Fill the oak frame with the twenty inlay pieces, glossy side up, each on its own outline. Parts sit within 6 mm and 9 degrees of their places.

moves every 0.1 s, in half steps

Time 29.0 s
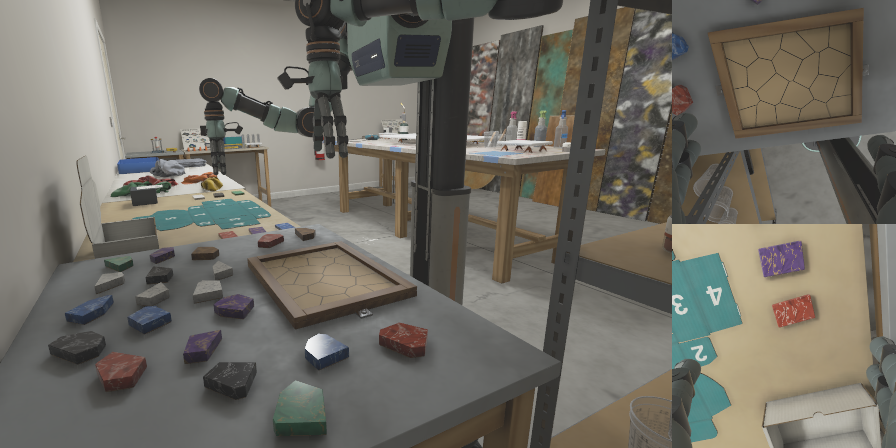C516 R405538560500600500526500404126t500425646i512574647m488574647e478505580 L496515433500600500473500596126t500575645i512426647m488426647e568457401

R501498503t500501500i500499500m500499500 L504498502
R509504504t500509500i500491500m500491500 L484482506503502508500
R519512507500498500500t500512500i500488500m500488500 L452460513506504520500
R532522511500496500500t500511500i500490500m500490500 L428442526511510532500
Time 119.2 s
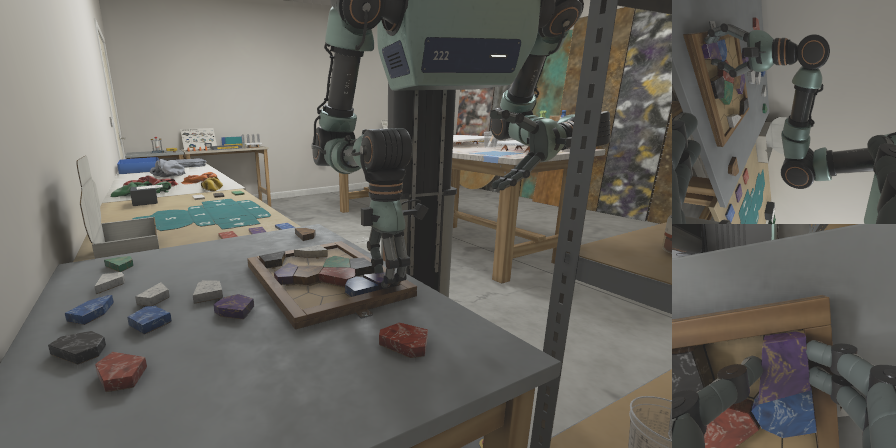C516 R521574419500600500535500406032t500476645i512524646m488526647e498520494 L586521455404515475485401500126t500575645i512426647m488426647e632509548

R500500500
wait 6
R499500502t500505499i500496499m500495499
R499502502t500499500i500499500m500499500
Rt500499500i500502500m500502500
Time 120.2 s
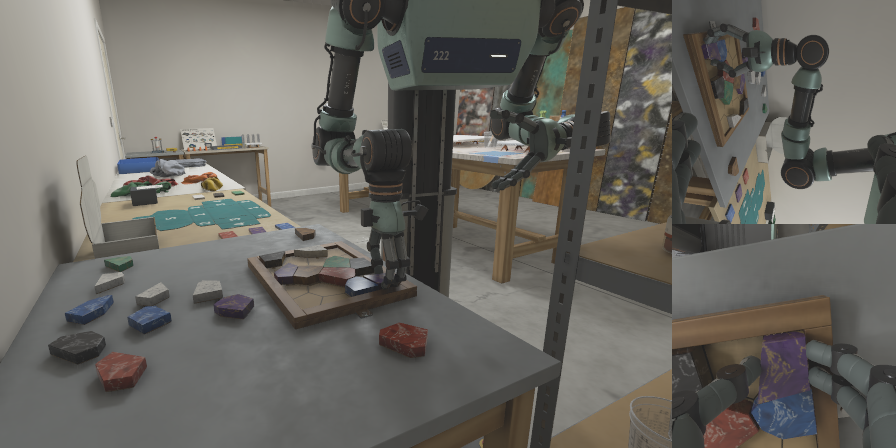C516 R521574419500600499535500406034t500474646i512524646m488526647e498520495 L586521455404515475485401500126t500575645i512426647m488426647e632509548

R499500502t500498500i500503500m500503500
R500494500t500497500i500505500m500505500
R500484500t500492500i500508500m500509500
R500470500t500487500i500512500m500512500
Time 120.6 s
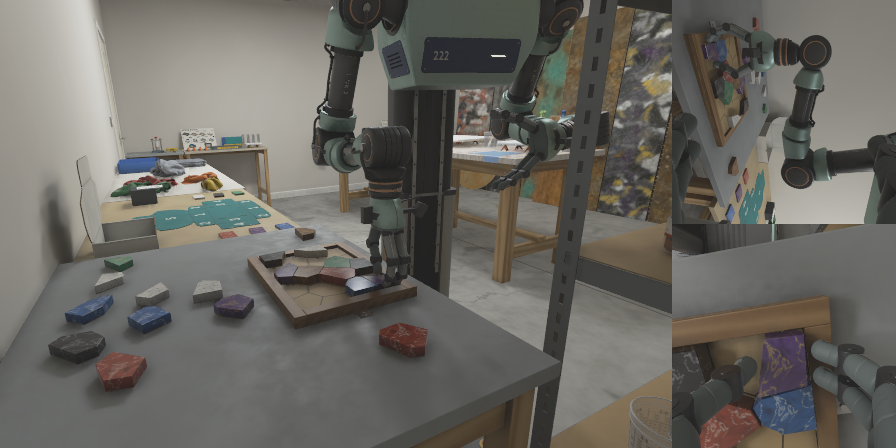C516 R521572419500600500534500406046t500469646i512531646m488532647e498520494 L586521455404515475485401500126t500575645i512426647m488426647e632509548

R500464500i500510500m500509500
R500468500i500507500
R500478500
R500488500
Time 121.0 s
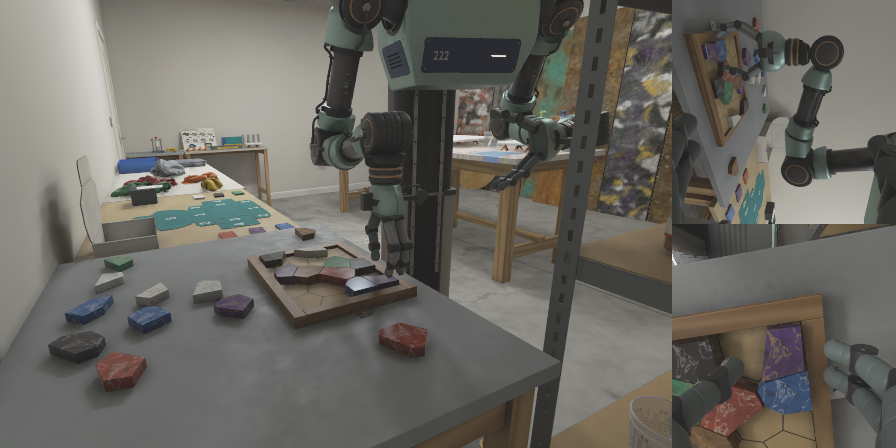C516 R521567419500600500534500406062t500460646i512539646m488539647e497520494 L586521455404515475485401500126t500575645i512426647m488426647e632509548

hold
hold
hold
B500499497
B499497487
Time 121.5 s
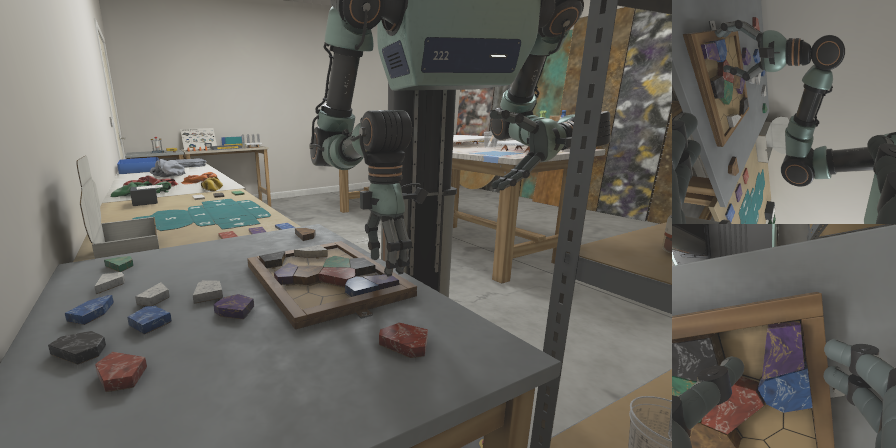C516 R521566419500600500534500406062t500460646i512539646m488539647e497520493 L586521455404515476485401500126t500575645i512426647m488426647e632509548

B497494472
B495491457
B494488445
B492485436
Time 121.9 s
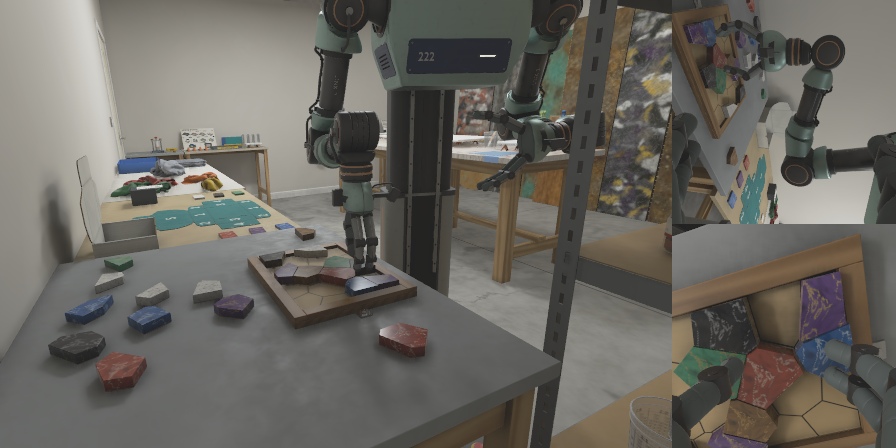C516 R506567427500600500521500402062t500460646i512539646m488539647e493520502 L575521454402515489485401502126t500575645i512426647m488426647e633509541

B491484428
B491483425
B492484423
B492484427
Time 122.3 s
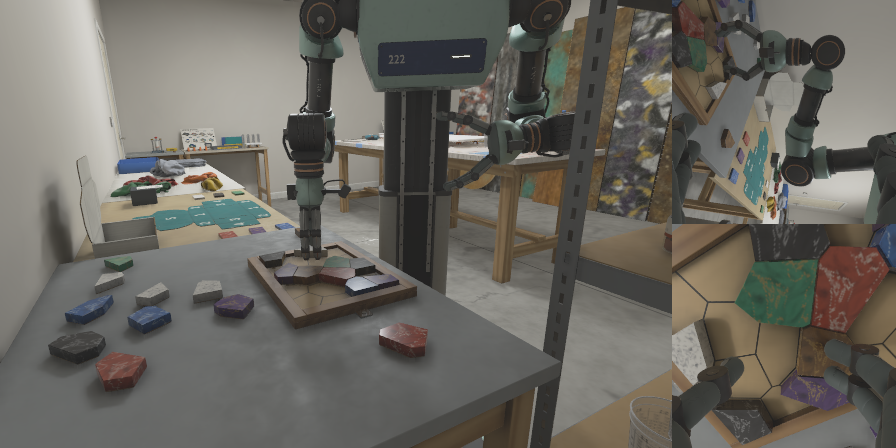C516 R483567444500600500500500400062t500460646i512539646m488539647e487520520 L556521455402515510486401505126t500575645i512426647m488426647e632509528

B492486433
B493487442
B495490454
B497493468
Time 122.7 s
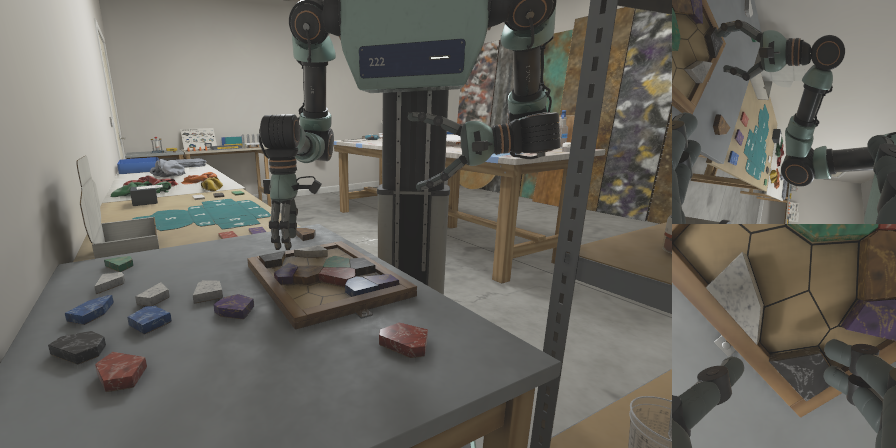C516 R470567459500600500484500401062t500460646i512539646m488539647e485520535 L544521459404515525487401507126t500575645i512426647m488426647e630509518

B498497483
hold
hold
hold
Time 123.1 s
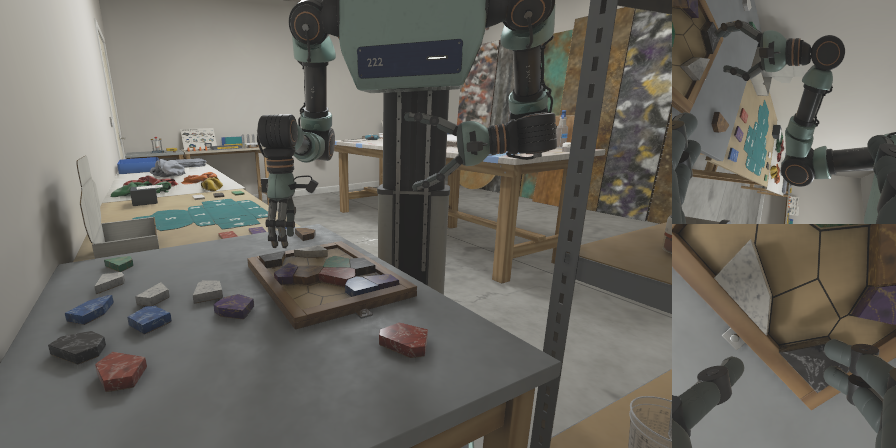C516 R469567461500600500482500402062t500460646i512539646m488539647e486520537 L543521459405515527487401508126t500575645i512426647m488426647e629509516

hold
hold
R487500498500504500500
R474498494500508500500
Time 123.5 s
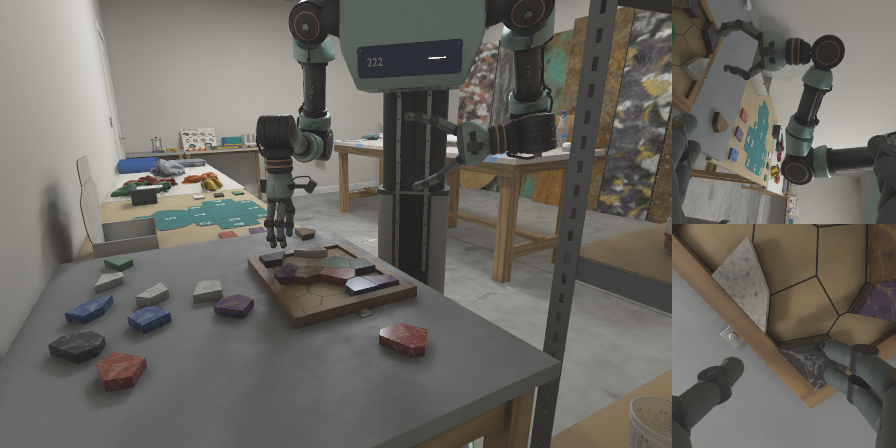C516 R468567460500600500480500402062t500460646i512539646m488539647e484520537 L543521459405515527487401508126t500575645i512426647m488426647e629509516

R452498489500512500500
R437500484500516500500
R415500480500522500500
R399498475498528499500
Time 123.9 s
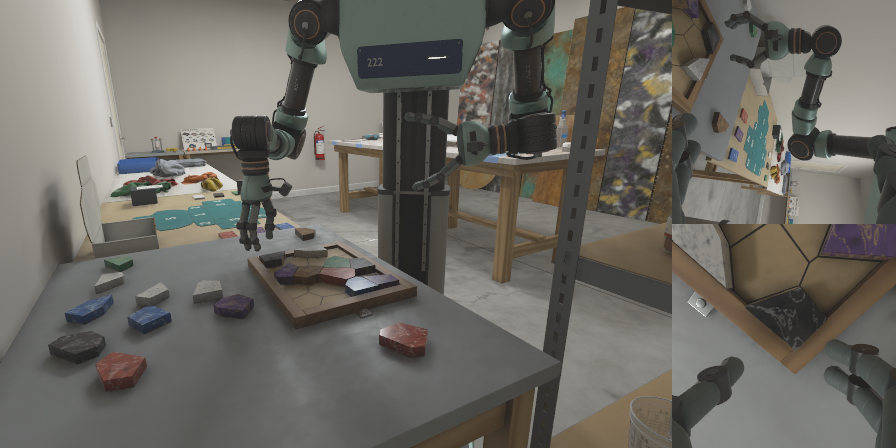C516 R453567457499600500468500405062t500460646i512539646m488539647e464516536 L543521459405515527487401508126t500575645i512426647m488426647e629509516

R385498472498532499500
R381500470500534500500
R379498470500534500500
R378498469500534500500
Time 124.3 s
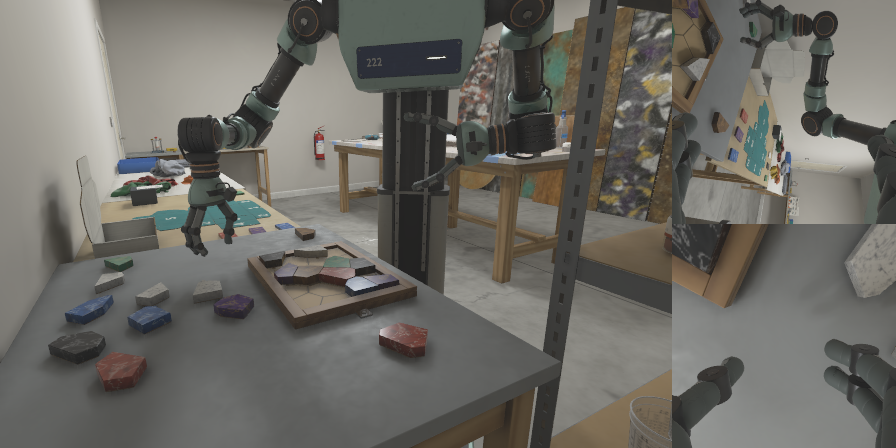C516 R428567450500600500446500416062t500460646i512539646m488539647e440506530 L543521459405515527487401508126t500575645i512426647m488426647e629509516

R377498471500534500500
R377498471499534502500
R381498470499532502500
R381498470499532502500
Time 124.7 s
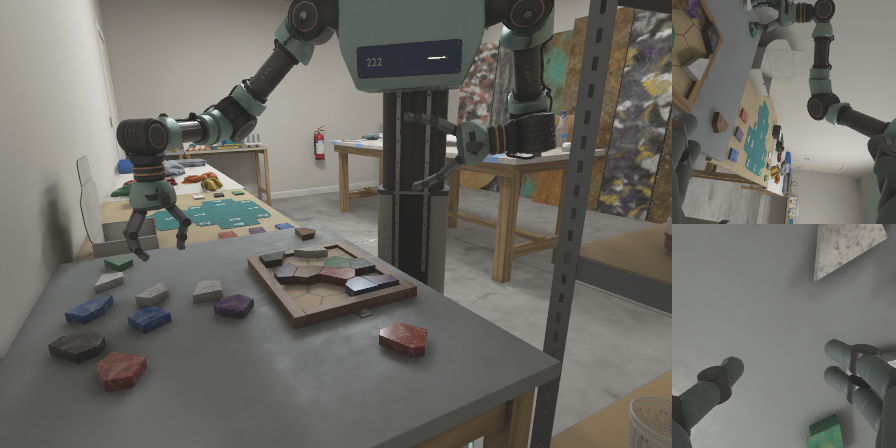C516 R402567444501600500427501432062t500460646i512539646m488539647e431501519 L542521459405515527487401508126t500575645i512426647m488426647e629509516

R389500472499530502500
R399504475499528502500
R419514479499524502500
R440522487499520502500
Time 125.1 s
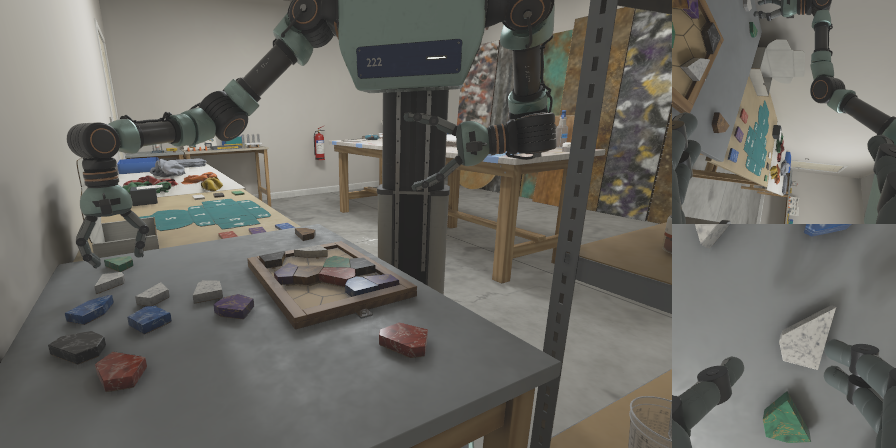C516 R382569439501600500415501447062t500460646i512539646m488539647e429499504 L542521459405515527487401508126t500575645i512426647m488426647e629509516

R464524492501512503500
R486520496501506503500
R498512499
R503504504499502502500
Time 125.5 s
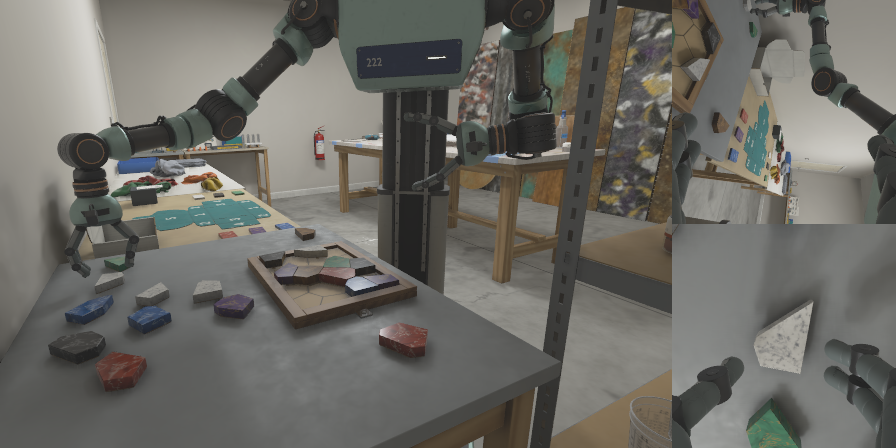C516 R378573438500600500413500451062t500460646i512539646m488539647e430499496 L542521459405515527487401508126t500575645i512426647m488426647e629509516

hold
R504498502500500500500
hold
R502500501t500504500i500496500m500496500
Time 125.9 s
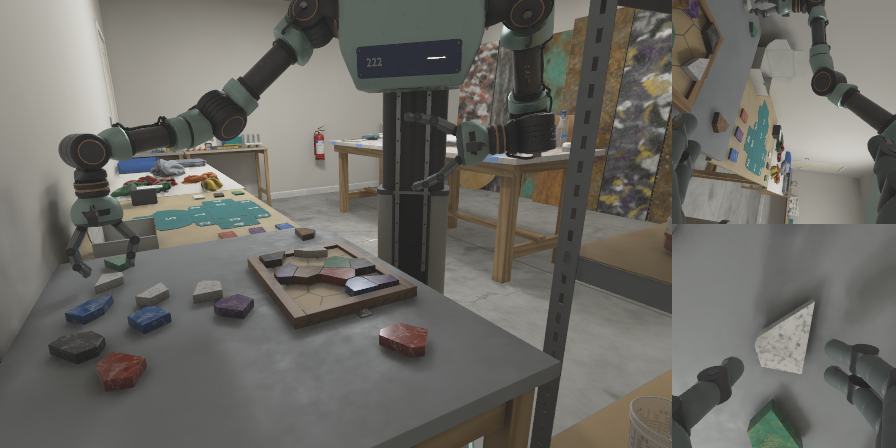C516 R378573438500600500412500452062t500460646i512539646m488539647e430499497 L542521459405515527487401508126t500575645i512426647m488426647e629509516

R504512502t500505500i500495500m500495500
R504524502t500505500i500495500m500495500
R504524500t500505500i500495500m500495500
R504516502t500505500i500495500m500495500
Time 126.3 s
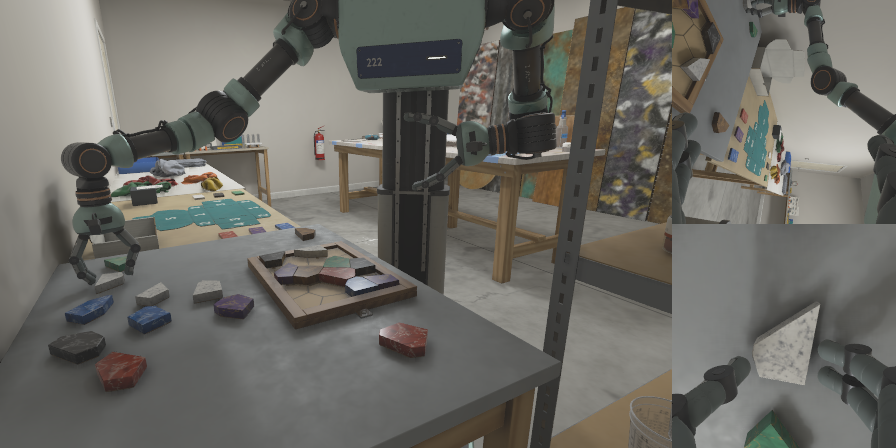C516 R378577438501600500413500452050t500466646i512533647m488534647e431499495 L542521459405515527487401508126t500575645i512426647m488426647e629509516

R504508502t500505500i500495500m500495500
Rt500506500i500495500m500495500
Rt500506500i500495500m500495500
Rt500501500i500499500m500495500
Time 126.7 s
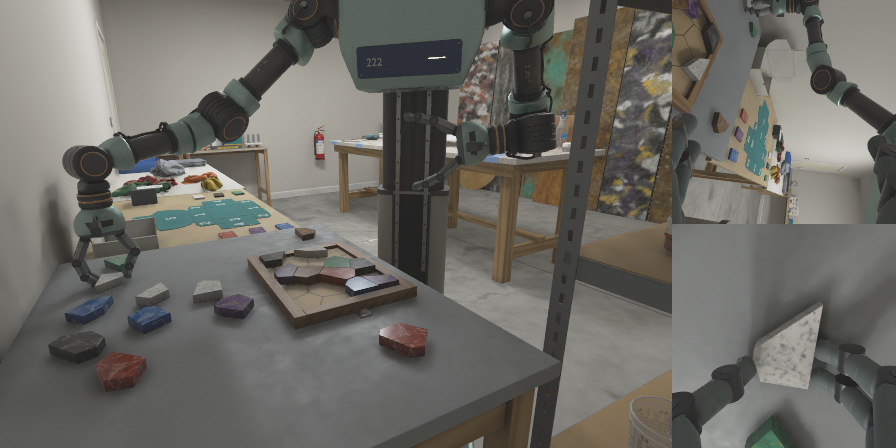C516 R379578438500600500413500452041t500471646i512530647m488528647e431500494 L542521459405515527487401508126t500575645i512426647m488426647e629509516

Rm500495500
Rm500495500
Rt500504499i500498500m500499500
R502494501t500509498i500495499m500497499
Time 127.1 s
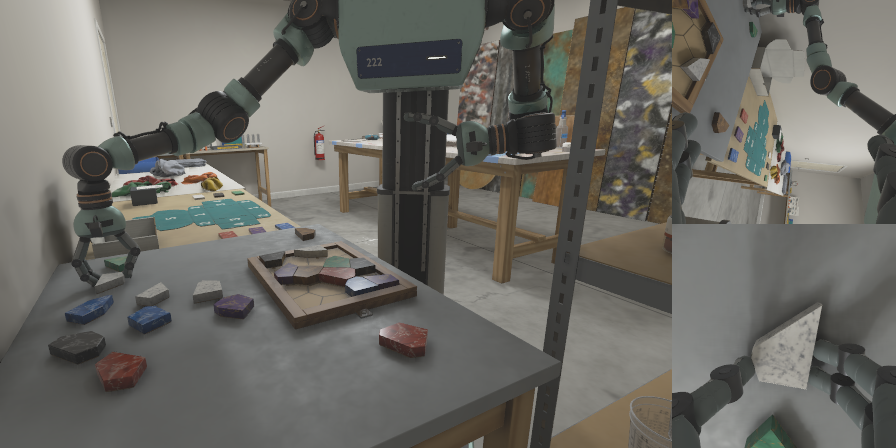C516 R379578438500600500413500452040t500470646i512530647m488526647e431500494 L542521459405515527487401508126t500575645i512426647m488426647e629509516

R502484501t500512497i500493498m500495498
R504472502t500512497i500492498m500492498
R514458502i500491498
R534448503500498500500m500492498
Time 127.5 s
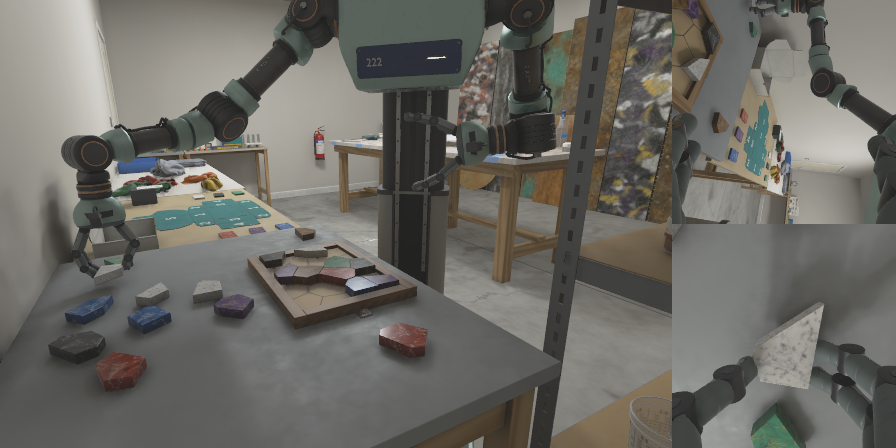C516 R380572438500600500413500451038t500472646i512529647m488526647e430499497 L542521459405515527487401508126t500575645i512426647m488426647e629509516

R565456507500496500500
R598472509500494500500
R617486509
R626492509501496498500
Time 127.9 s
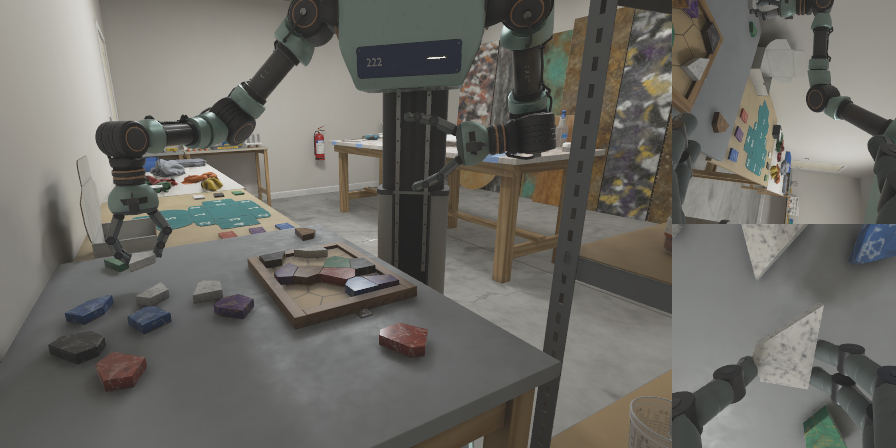C516 R400567440500600500414500449038t500472646i512529647m488526647e432502510 L542521459405515527487401508126t500575645i512426647m488426647e629509516

R629496508501494498500
R625498506
R629498508498494499500
R626498509500494500500
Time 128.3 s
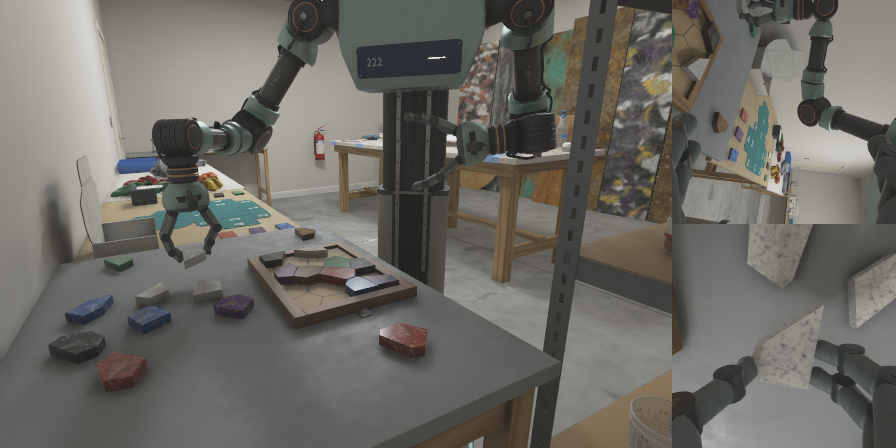C516 R426567441500600500416499445038t500472646i512529647m488526647e441510518 L542521459405515527487401508126t500575645i512426647m488426647e629509516

R628498510501494498500
R623498507501496498500
R620498508500496500500
R608500507500496500500
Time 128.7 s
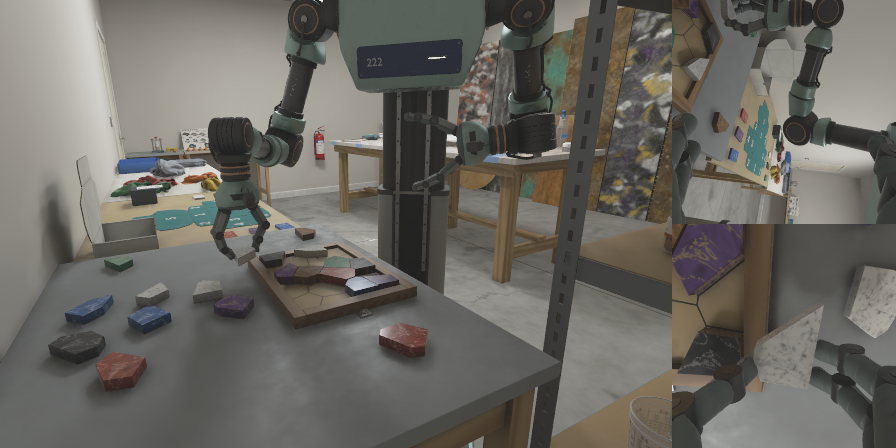C516 R451567443500600500418500443038t500472646i512529647m488526647e463520520 L543521459405515527487401508126t500575645i512426647m488426647e629509516

R590502507500496500500
R573504506501496498500
R547508504
R530510503
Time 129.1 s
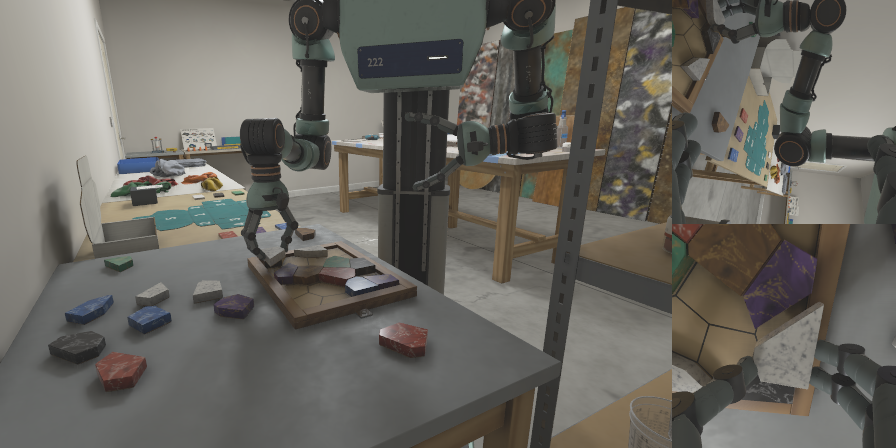C516 R465569444500600500419500441038t500472646i512529647m488526647e483524519 L543521459405515527487401508126t500575645i512426647m488426647e629509516

R513506502
hold
hold
R500504500
R500510500500502500500
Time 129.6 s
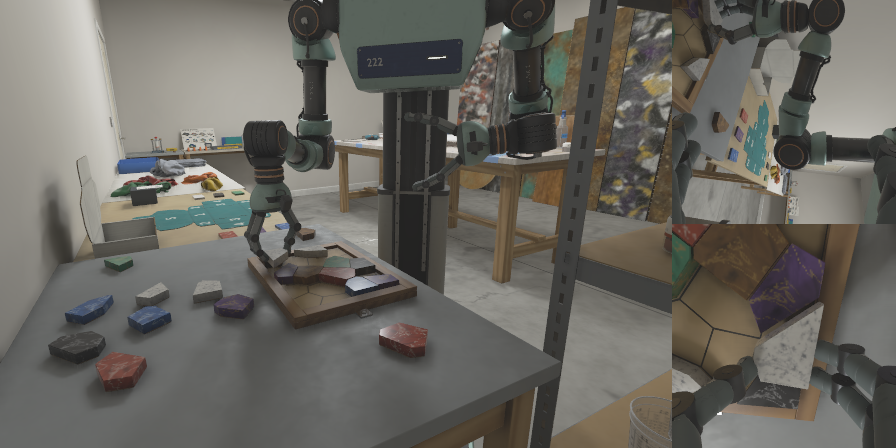C516 R466570444500600500419500441038t500472646i512529647m488526647e485524519 L543521459405515527487401508126t500575645i512426647m488426647e629509516

R502514501
R501514503
R499514502
R499512502
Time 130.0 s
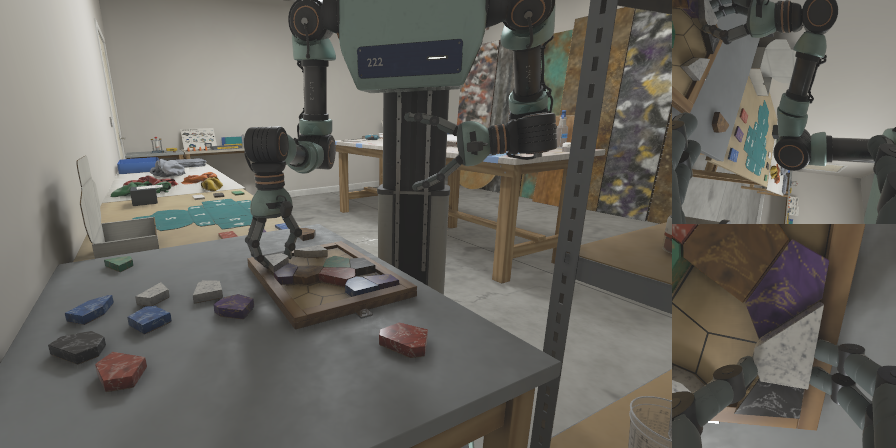C516 R466573444500600500419501442038t500472646i512529647m488526647e486524520 L543521459405515527487401508126t500575645i512426647m488426647e629509516

R500508500
R502506501
R500504500
hold
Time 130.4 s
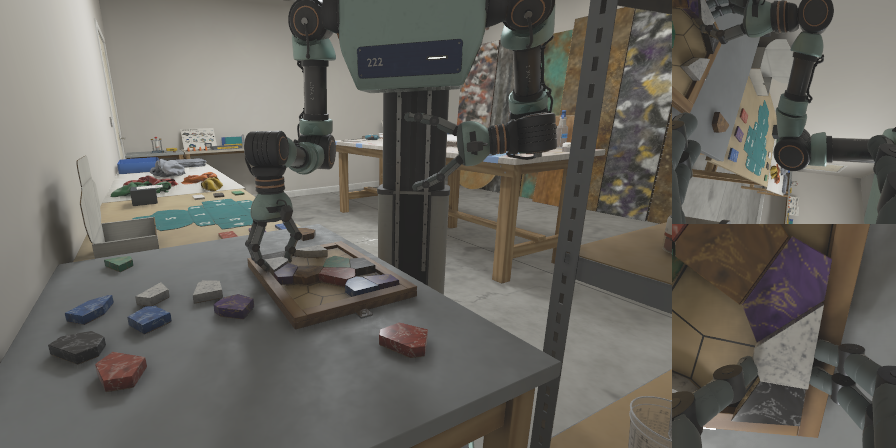C516 R466574444500600500419500442038t500472646i512529647m488526647e486524520 L543521459405515527487401508126t500575645i512426647m488426647e629509516

hold
Rt500508498i500493498m500494498
R499502502t500503500i500498500m500498500
Rt500499500i500501500m500501500
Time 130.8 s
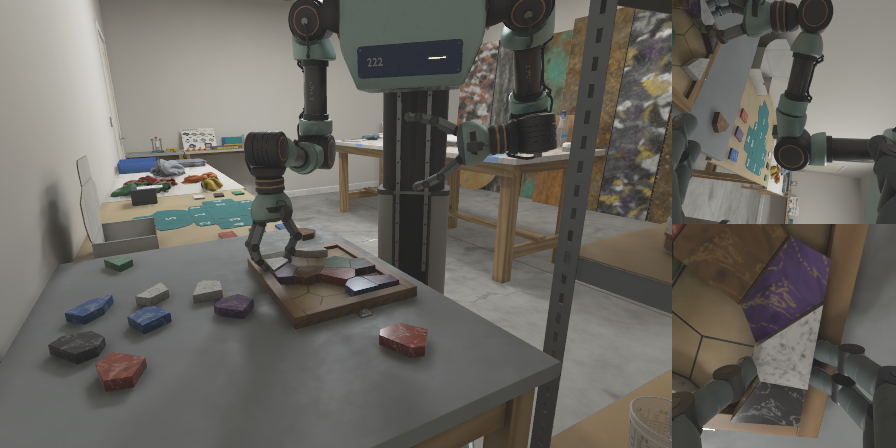C516 R466574444500600500419500442039t500471646i512529646m488525646e486524520 L543521459405515527487401508126t500575645i512426647m488426647e629509516

R501498503t500498500i500503500m500502500
R501488503500502500500t500497499i500504500m500504500
R496474500t500496499i500505500m500505500
R476466504500498500500t500489500i500511500m500513500
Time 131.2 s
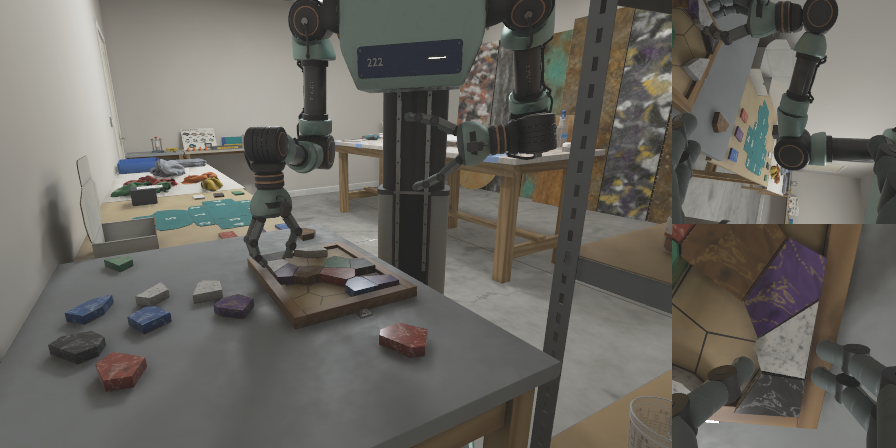C516 R465571444500600500418500442048t500467645i512534646m488530646e486524520 L543521459405515527487401508126t500575645i512426647m488426647e629509516

R451466510500496500500i500507500
R419478517500494500500
R390488521500494500500i500501500
R373496526500492500500
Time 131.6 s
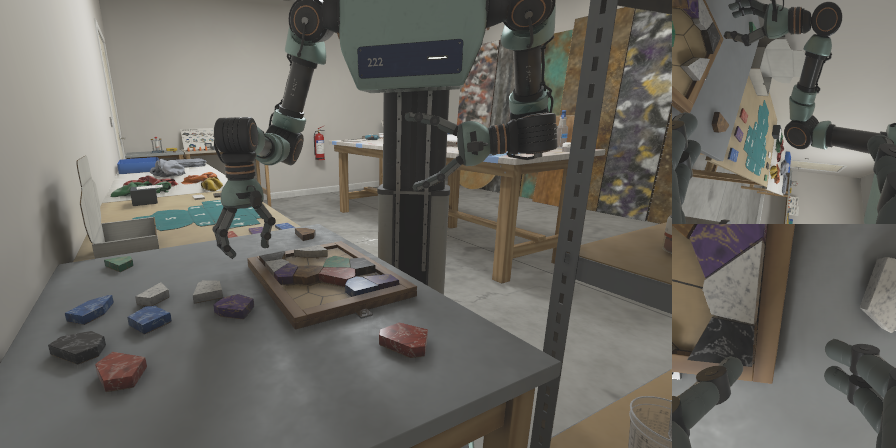C516 R447567447500600500421500439064t500459646i512540646m488540646e462519524 L543521459405515527487401508126t500575645i512426647m488426647e629509516

R367498528500492500500
R363498528500492500500
R366498527498492499500
R364498526498492499500
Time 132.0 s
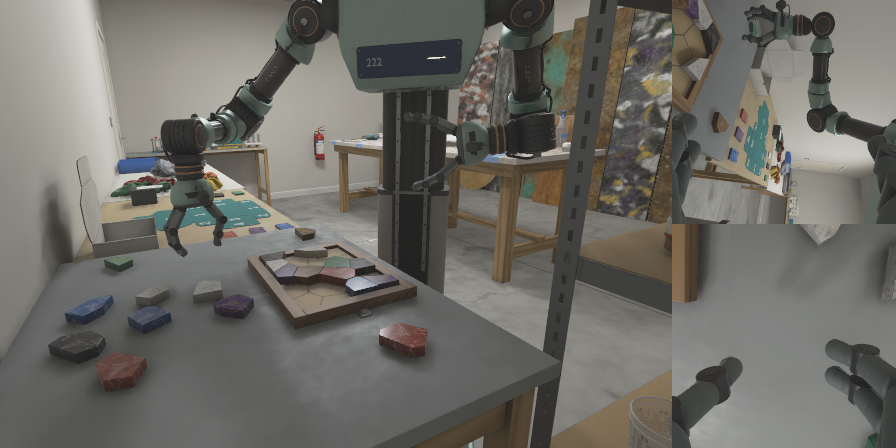C516 R419568453500600500425500434064t500459646i512540646m488540646e434501530 L543521459405515527487401508126t500575645i512426647m488426647e629509516

R366498527500492500500
R366498525499492502500
R368498526499492502500
R374498524499492502500
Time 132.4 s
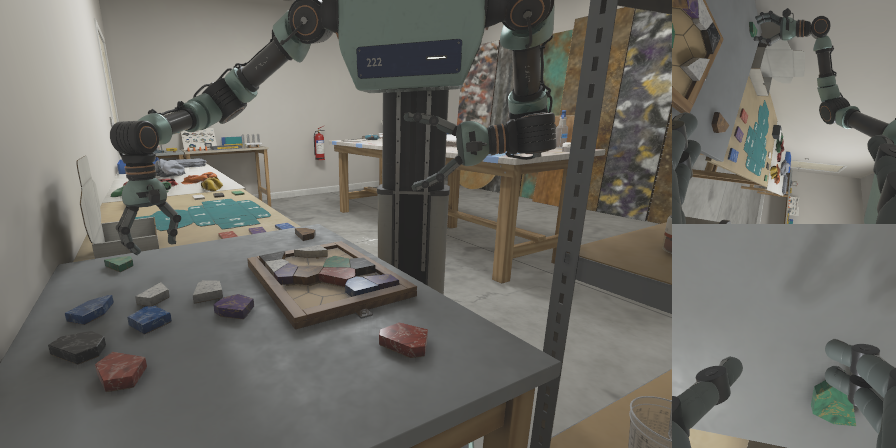C516 R391568458501600500429500430064t500459646i512540646m488540646e423489528 L542521459405515527487401508126t500575645i512426647m488426647e629509516

R385500523499492502500
R407508520499494502500
R431516516502496501500
R460522510502496501500
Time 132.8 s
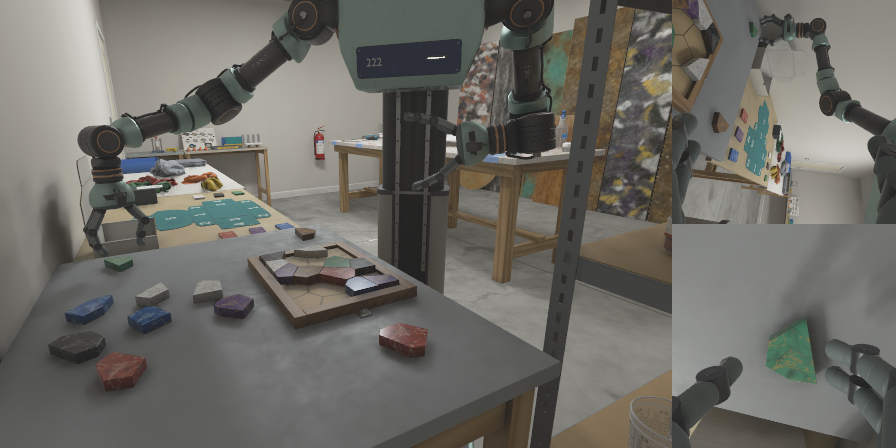C516 R372570462501600500431501427064t500459646i512540646m488540646e422489520 L542521459405515527487401508126t500575645i512426647m488426647e629509516

R482520505
R495512502
hold
hold
R504498500
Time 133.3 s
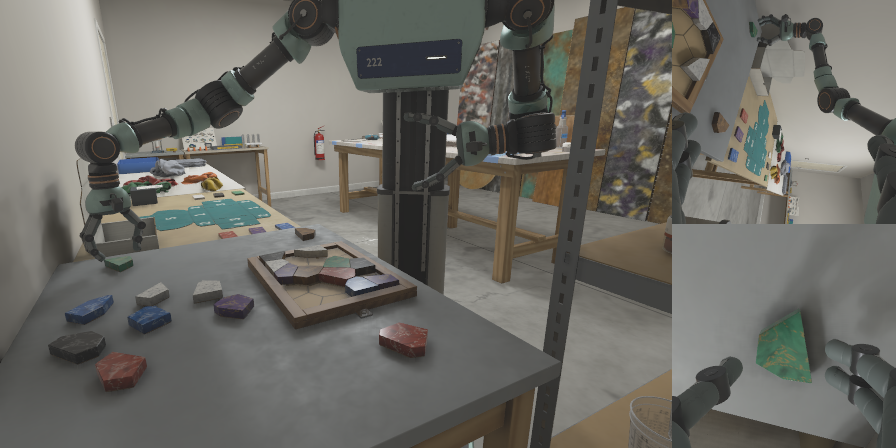C516 R370573462501600500432500427064t500459646i512540646m488540646e423491517 L542521459405515527487401508126t500575645i512426647m488426647e629509516

R504500500t500504500i500496500m500496500
R504512500t500505500i500495500m500495500
R506526501t500505500i500495500m500495500
R504526500t500505500i500495500m500495500
